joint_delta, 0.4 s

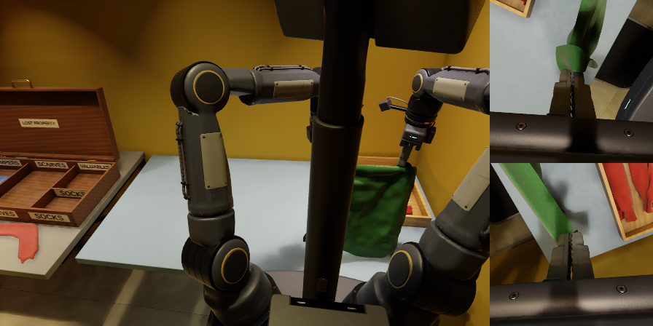R joints -2 11 3 96 -16 73 -61, 433 -237 1127, 3 9 -100, 94 -33 0, 2. L joints -29 28 16 89 -20 73 -21, 400 -31 1140, 3 -10 -99, -95 -32 0, 1. Torso joints 565. Base. Camera -342 35 1634, 81 18 -56, 17 -98 -7

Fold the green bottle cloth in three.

R487494517409522599468498 L528474510438516565423499
